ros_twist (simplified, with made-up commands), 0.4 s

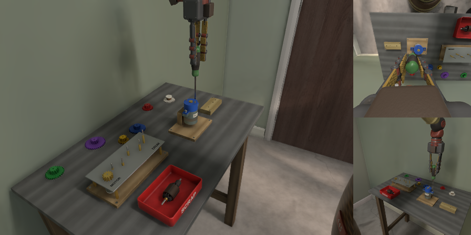R 616 -360 265, 0 0 -100, 21 98 0, 32. Camera 440 419 550, 26 -80 -55, -96 -29 -3

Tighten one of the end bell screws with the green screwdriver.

twist: {linear: {x: 0.002, y: -0.005, z: 0.000}, angular: {x: 0.01, y: 0.00, z: 1.79}}
gripper: {position: 0.000}
